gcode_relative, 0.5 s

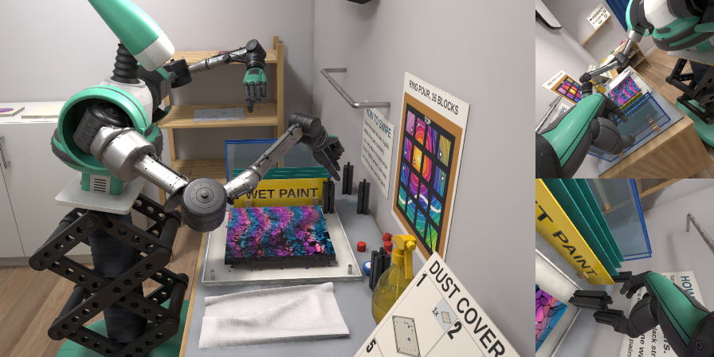R 636 -44 141, 54 -3 -84, 7 100 1, 46, tips 15 16 124, 24 77 125, 6 77 126, -10 41 66, -21 39 60. L 401 259 256, -1 -21 -98, 8 97 -21, 14, tips 15 -27 125, 15 -67 125, 6 -43 74, -10 -40 66, -21 -39 60. Base. Camera 415 -1202 613, 2 92 -39, 100 -3 -2

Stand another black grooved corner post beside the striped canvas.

T1 G91 G1 X49.2 Y8.0 Z2.4 A0.5 B4.8 C-12.9 S46.1
T2 G91 G1 X0.0 Y0.0 Z0.0 A0.0 B0.0 C0.0 S13.6
